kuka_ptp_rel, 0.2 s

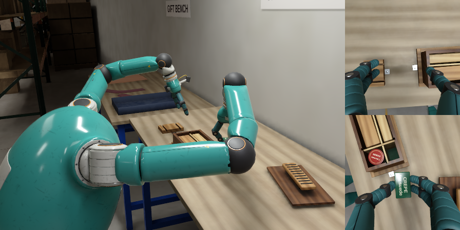R joints 110 55 -48 95 -84 96 -95, 543 -73 130, 10 30 -95, 95 -33 -1, 27, tips 0 -22 145, 12 22 146, -12 22 146. L joints 120 95 -72 106 -81 83 -60, 548 328 142, 34 -6 -94, -19 -98 -1, 100, tips 0 60 146, 12 -58 147, -12 -58 147. Torso joints 368. Base. Camera -55 -1045 594, 35 88 -31, 92 -38 -4

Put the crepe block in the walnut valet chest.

R: PTP_REL {A1 -0.08, A2 0.12, A3 0.06, A4 0.06, A5 0.04, A6 -0.03, A7 -0.07}
R: GRIP(12.0)
L: PTP_REL {A1 0.06, A2 -0.10, A3 0.01, A4 0.04, A5 -0.05, A6 0.08, A7 0.13}
L: GRIP(100.6)
SET_base({forward -0.3, left -14.5, turn_left 5.69})
